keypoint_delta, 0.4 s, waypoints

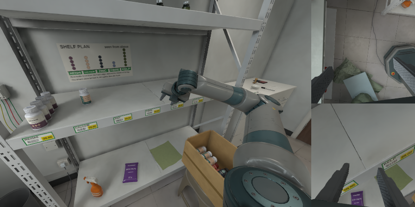R 68 302 613, -21 67 71, 91 39 -10, 60. L -710 1 -102, 0 100 0, 76 0 64, 128. Base. Head -40 28. Camera 1106, 0 46 89, 100 0 0

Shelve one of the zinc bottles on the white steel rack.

R622584500538548480528537432 L500500500500500500500500500 B500500500
